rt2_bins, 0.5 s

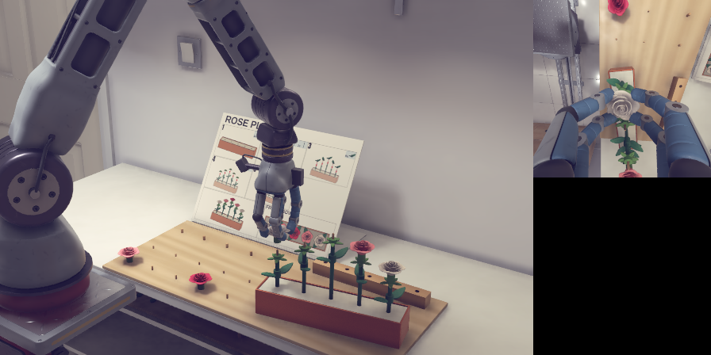R 630 -220 192, 0 -1 -100, 99 11 0, 21, tips 19 -18 145, 18 20 145, -18 16 145, -18 -16 145. Base. Camera -416 -927 802, 76 53 -37, 57 -82 0

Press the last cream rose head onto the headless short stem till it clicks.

0 128 128 116 131 127 129 242 128 128 128 128 128 128 128 128 128 128 128 128 128 128 128
